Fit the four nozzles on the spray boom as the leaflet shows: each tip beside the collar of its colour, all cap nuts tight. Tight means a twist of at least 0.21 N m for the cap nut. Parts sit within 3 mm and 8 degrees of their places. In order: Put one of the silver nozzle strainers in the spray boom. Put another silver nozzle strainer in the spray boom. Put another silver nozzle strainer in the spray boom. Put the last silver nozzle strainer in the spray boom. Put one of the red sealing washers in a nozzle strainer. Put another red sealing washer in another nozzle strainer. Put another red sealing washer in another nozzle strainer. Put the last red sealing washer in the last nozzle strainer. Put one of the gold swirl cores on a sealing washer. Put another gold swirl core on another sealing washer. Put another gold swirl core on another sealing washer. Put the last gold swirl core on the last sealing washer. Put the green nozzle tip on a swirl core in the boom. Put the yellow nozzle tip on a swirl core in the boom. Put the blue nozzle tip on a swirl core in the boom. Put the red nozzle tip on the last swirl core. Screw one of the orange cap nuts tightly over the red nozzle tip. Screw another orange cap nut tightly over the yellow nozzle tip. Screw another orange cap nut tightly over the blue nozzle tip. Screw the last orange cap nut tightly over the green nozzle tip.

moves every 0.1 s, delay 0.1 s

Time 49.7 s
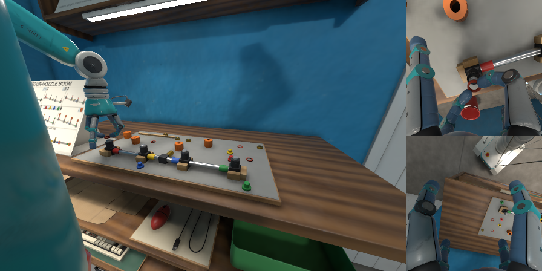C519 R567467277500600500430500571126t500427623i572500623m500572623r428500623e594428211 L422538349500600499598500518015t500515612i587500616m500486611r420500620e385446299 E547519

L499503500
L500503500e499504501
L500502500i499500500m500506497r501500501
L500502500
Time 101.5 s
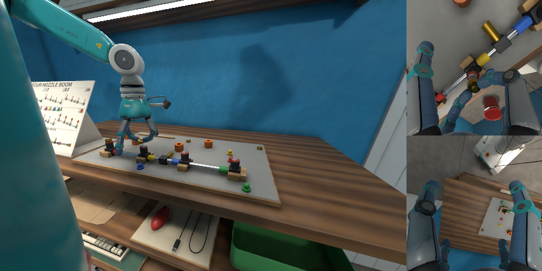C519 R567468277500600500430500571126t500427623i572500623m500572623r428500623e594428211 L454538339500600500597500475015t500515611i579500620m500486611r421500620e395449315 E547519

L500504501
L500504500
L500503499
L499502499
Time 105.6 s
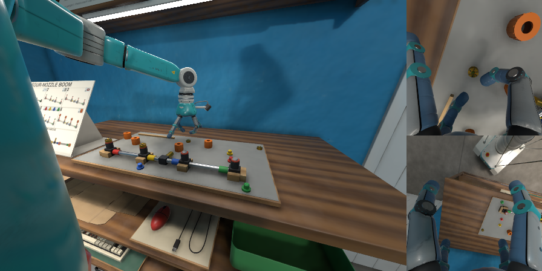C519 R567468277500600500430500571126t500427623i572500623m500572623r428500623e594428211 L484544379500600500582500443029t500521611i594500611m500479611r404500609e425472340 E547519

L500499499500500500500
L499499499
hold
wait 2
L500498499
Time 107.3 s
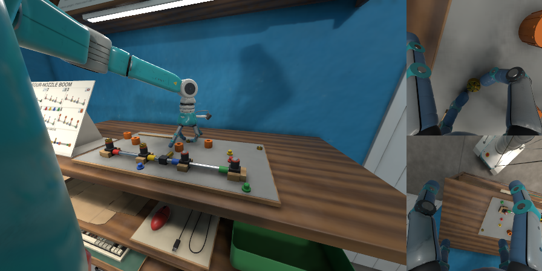C519 R567468277500600500430500571126t500427623i572500623m500572623r428500623e594428211 L485553380500600500582500443029t500521611i594500611m500479611r404500609e427476341 E547519

hold
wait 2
Lt500495501m500505500
hold
Lt500496500m500505500
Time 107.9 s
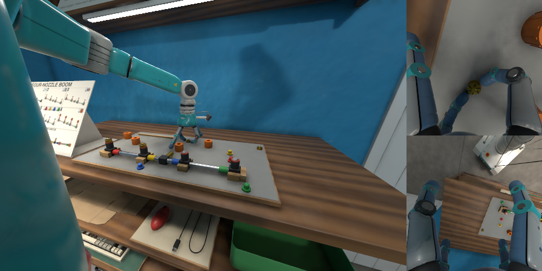C519 R567468277500600500430500571126t500427623i572500623m500572623r428500623e594428211 L485554380500600500582500443027t500520611i594500611m500479611r404500609e428477341 E547519

Lt500496500m500505500
Lt500496500m500505500
Lt500496500m500503500
Lt500499498i502500498m500503497
Lt500498497i499500500m500506495r503500503
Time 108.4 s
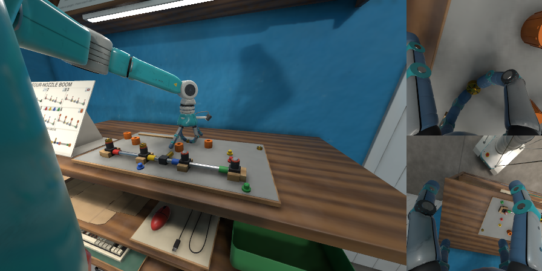C519 R567468277500600500430500571126t500427623i572500623m500572623r428500623e594428211 L485554380500600500582500443017t500515612i594500611m500484612r404500609e428477341 E547519

L499495499i497500502r506500505
L499488499t500496498i496500503m500507497
L500479499m500506498r506500504
L500471500t500496498i499500500r505500504
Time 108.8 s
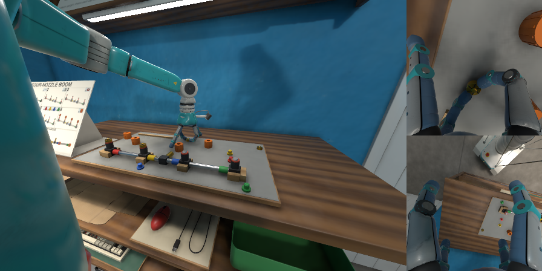C519 R567468277500600500430500571126t500427623i572500623m500572623r428500623e594428211 L485552379500600500582500443016t500515611i588500615m500486610r408500612e427476341 E547519

L500468493r506500504
L500470480
L501477468
L501486460i503500498r503500502
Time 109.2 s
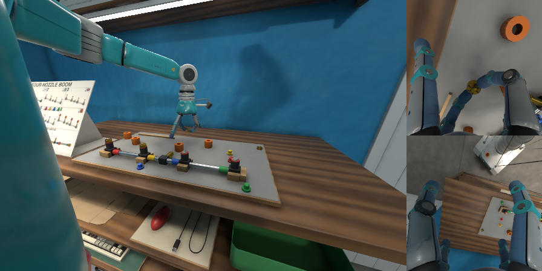C519 R567468277500600500430500571126t500427623i572500623m500572623r428500623e594428211 L485540376500600500582500443016t500515611i584500618m500486611r414500617e424470339 E547519

L501494456r504500502
L501497455
L502498454
L502499454r502500501
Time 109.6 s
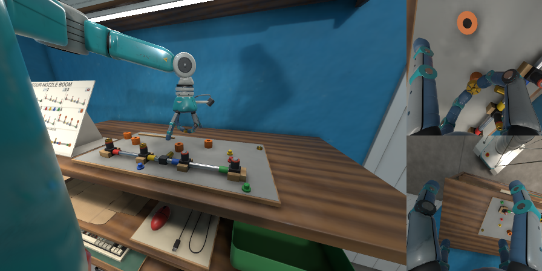C519 R567468277500600500430500571126t500427623i572500623m500572623r428500623e594428211 L486537358500600501582501443016t500515611i585500618m500486611r419500619e418466337 E547519

L501499455
L501499455499500500500
L501499458e500495500
L501499465e503496501
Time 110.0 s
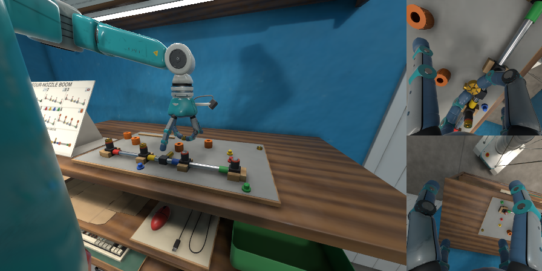C519 R567468277500600500430500571126t500427623i572500623m500572623r428500623e594428211 L487537339500600501582501443016t500515611i585500618m500486611r420500620e416465336 E547519

L500498477e502499501
L500499489e502501501
Le500502501
hold
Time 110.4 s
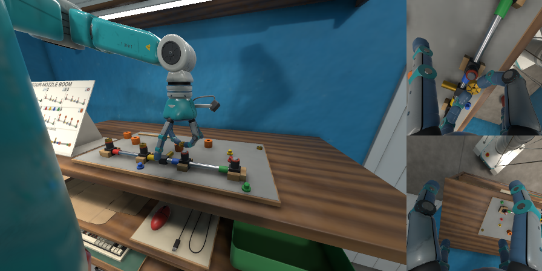C519 R567467277500600500430500571126t500427623i572500623m500572623r428500623e594428211 L487536328500600500582500443016t500515611i585500618m500486611r420500620e417464336 E547519

hold
hold
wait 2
L500500501
L501502502
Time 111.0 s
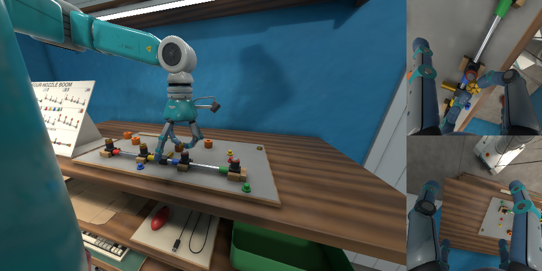C519 R567468277500600500430500571126t500427623i572500623m500572623r428500623e594428211 L487537328500600500582500443016t500515611i585500618m500486611r420500620e417465336 E547519

L501504502
L501504502
L501504501
L500504500
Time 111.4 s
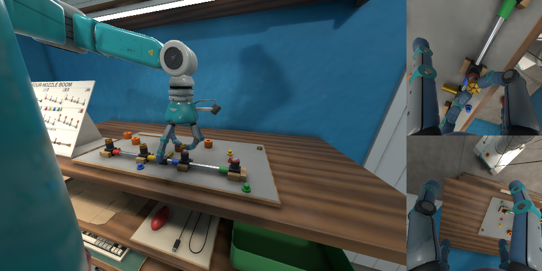C519 R567468277500600500430500571126t500427623i572500623m500572623r428500623e594428211 L488539329500600500582500443016t500515611i585500618m500486611r420500620e418466337 E547519

L500503499
L500502499
L499502499
L499502500
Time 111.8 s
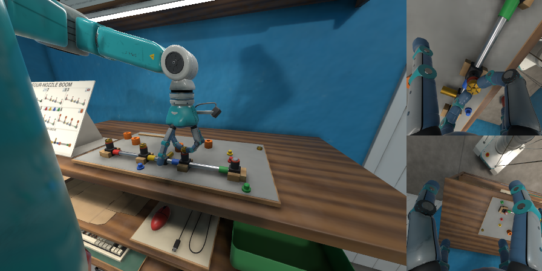C519 R567468277500600500430500571126t500427623i572500623m500572623r428500623e594428211 L488541329500600500582500443016t500515611i585500618m500486611r420500620e419467337 E547519

L499501500
L500501499
L500501499
hold
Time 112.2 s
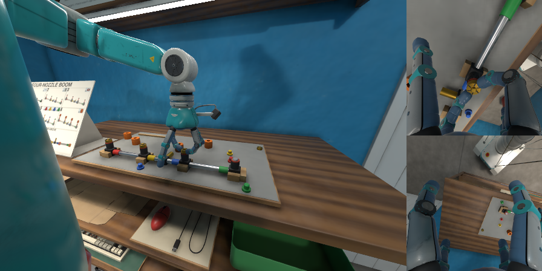C519 R567468277500600500430500571126t500427623i572500623m500572623r428500623e594428211 L488542330500600500582500443016t500515611i585500618m500486611r420500620e419467337 E547519

hold
Lt500497499i501500499m500504498
Lt500499500m500501500
Lt500501500i501500500m500499500
Lt500503500m500498500
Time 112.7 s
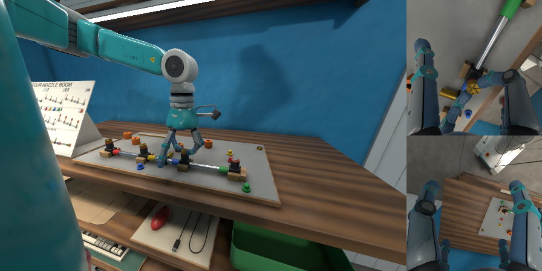C519 R567468277500600500430500571126t500427623i572500623m500572623r428500623e594428211 L488542329500600500582500443016t500515611i583500619m500485612r420500620e419468337 E547519

Lt500504500i502500499m500497500
Lt500505500i502500499m500495500r499500499
Li506500496m500495500r491500495
Li506500495r489500493
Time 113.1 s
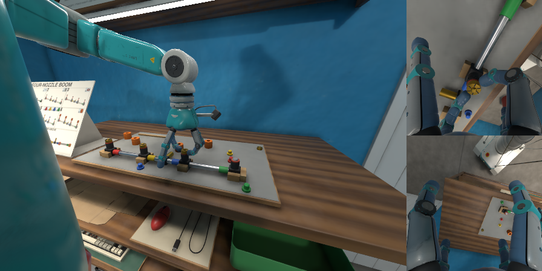C519 R567468277500600500430500571126t500427623i572500623m500572623r428500623e594428211 L488542330500600500582500443025t500520611i586500617m500482612r420500620e419468337 E547519

Li507500494r489500493
Li506500495r492500494
L499497500i506500495r493500494
L499490500
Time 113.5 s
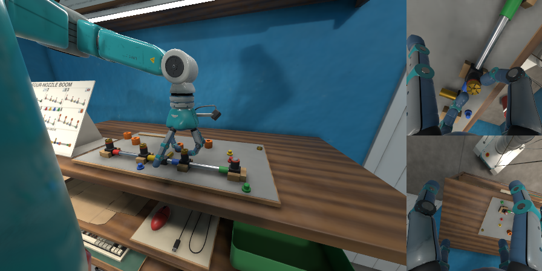C519 R567468277500600500430500571126t500427623i572500623m500572623r428500623e594428211 L488542329500600500582500443029t500521611i590500614m500479612r408500612e419468337 E547519

L503484501i506500495
L513484505i506500495
L525487511i503500497r499500499
L536493517i502500498
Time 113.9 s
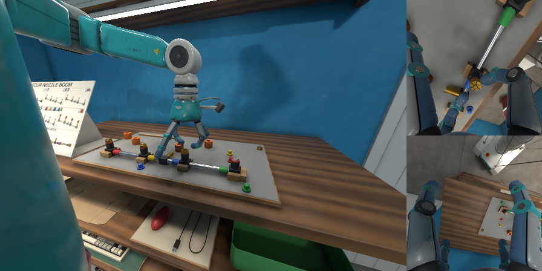C519 R567468277500600500430500571126t500427623i572500623m500572623r428500623e594428211 L492537331500600500582500443029t500521611i595500610m500479612r404500609e420466338 E547519

L543497521
L545498522i503500497e543509509
L545498522
L544498521501500499500
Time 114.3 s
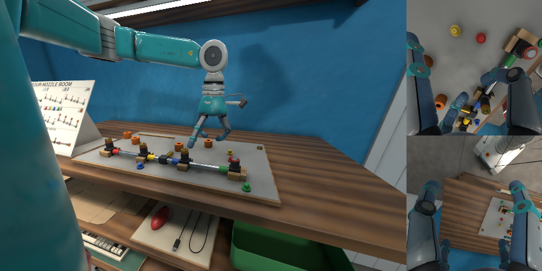C519 R567468277500600500430500571126t500427623i572500623m500572623r428500623e594428211 L510535341499600499582500443029t500521611i594500610m500479612r404500608e436470342 E547519

L545498521i502500498
L545499522
L545499522
L544500521
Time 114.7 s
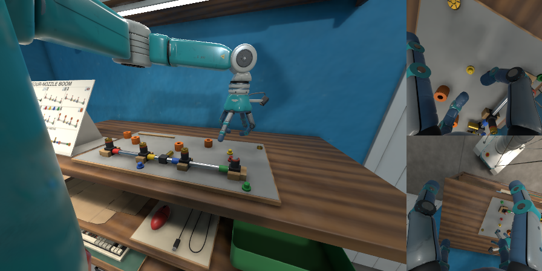C519 R567467277500600500430500571126t500427623i572500623m500572623r428500623e594428211 L530535350500600499582500443029t500521611i594500611m500479612r404500608e455474344 E547519

L544501521
L542506521i502500498
L537511519502499500500
L525517513
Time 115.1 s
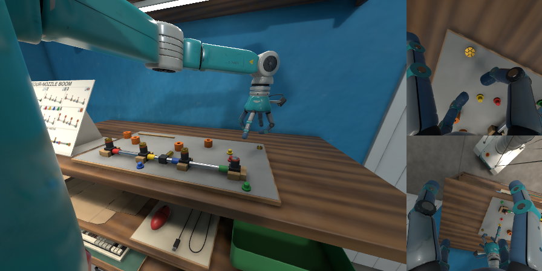C519 R567467277500600500430500571126t500427623i572500623m500572623r428500623e594428211 L548537360500600499582499443029t500521611i593500611m500479612r404500608e476477339 E547519

L514518507i502500498
L505512504
hold
Li502500498
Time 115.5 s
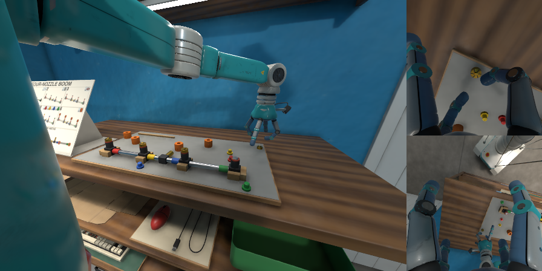C519 R567467277500600500430500571126t500427623i572500623m500572623r428500623e593428211 L554544363500600500582500443029t500521611i592500612m500479612r404500608e488482334 E547519

Li504500496
L500499499
L501501497
L502504496
